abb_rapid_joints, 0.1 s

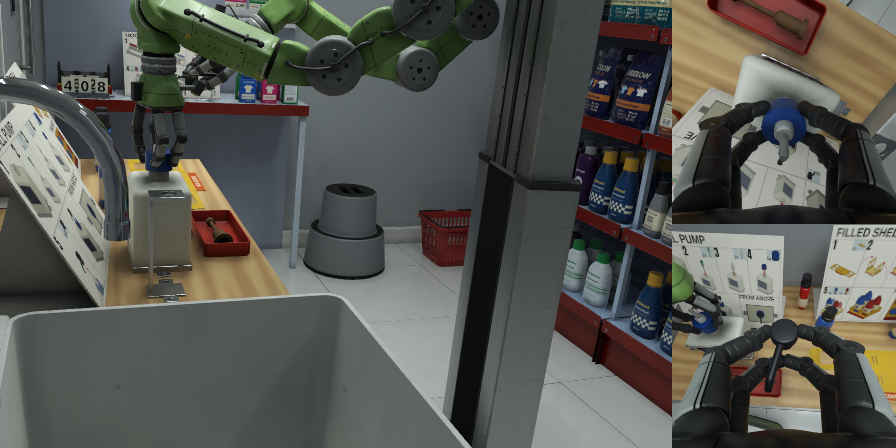R joints -5 -40 73 86 164 82 -122, 569 -126 306, 74 18 -64, 24 -97 0, 23, tips 19 -19 146, 18 20 146, -18 5 141, -18 -5 141. L joints -11 45 -4 68 127 139 79, 629 92 192, 0 0 -100, -52 85 0, 29, tips 19 22 146, 18 -23 146, -18 -21 146, -18 22 146. Torso joints 837. Base. Camera 538 1360 490, -18 -94 -31, -98 16 8
T_ROB_R: MoveAbsJ [-4.8,-39.5,72.9,85.6,163.8,82.2,-122.0], vmax, fine, tool0;
T_ROB_R: g_MoveTo 23.1;
T_ROB_R: Set_thumb [18.6,-18.8,146.3];
T_ROB_R: Set_index [18.4,20.4,145.9];
T_ROB_R: Set_middle [-18.4,4.7,140.8];
T_ROB_R: Set_ring [-18.4,-4.6,140.8];
T_ROB_L: MoveAbsJ [-10.8,44.8,-4.0,68.0,126.6,139.5,78.6], vmax, fine, tool0;
T_ROB_L: g_MoveTo 28.6;
T_ROB_L: Set_thumb [18.9,21.9,145.6];
T_ROB_L: Set_index [18.4,-22.7,145.5];
T_ROB_L: Set_middle [-18.4,-21.2,145.9];
T_ROB_L: Set_ring [-18.4,21.7,145.5];
Set_torso [837.3];
Set_base [0.0,0.0,0.0];

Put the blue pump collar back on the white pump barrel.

T_ROB_R: MoveAbsJ [-4.9,-39.6,72.9,85.6,163.8,82.2,-122.0], vmax, fine, tool0;
T_ROB_R: g_MoveTo 8.3;
T_ROB_R: Set_thumb [19.2,18.0,124.4];
T_ROB_R: Set_index [17.4,-27.6,114.9];
T_ROB_R: Set_middle [-18.4,-25.8,119.4];
T_ROB_R: Set_ring [-18.4,25.9,119.4];
T_ROB_L: MoveAbsJ [-10.9,43.5,-1.9,67.1,126.7,139.1,49.9], vmax, fine, tool0;
T_ROB_L: g_MoveTo 13.7;
T_ROB_L: Set_thumb [17.7,5.5,139.7];
T_ROB_L: Set_index [19.4,0.8,136.6];
T_ROB_L: Set_middle [-17.4,2.5,136.1];
T_ROB_L: Set_ring [-17.4,-0.3,137.5];
Set_base [0.0,-0.1,0.0];
